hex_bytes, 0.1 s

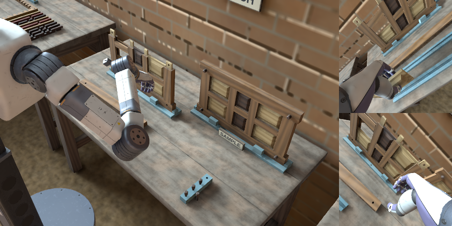R -124 907 1163, 0 100 0, 54 0 84, 42, tips 15 18 124, 21 75 125, 4 75 125, -13 76 122, -28 78 109. L -503 1000 1329, 0 100 0, -75 0 -66, 12, tips 15 -32 124, 21 -59 125, 3 -58 125, -13 -56 122, -27 -55 109. Base. Camera 1098, 0 66 75, 100 -1 0

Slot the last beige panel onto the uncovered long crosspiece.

8008008008008008008F480080080080080080080080080080080080080080080082973C74C800800800FFF800800800800800800800800800800800800800800800800800800
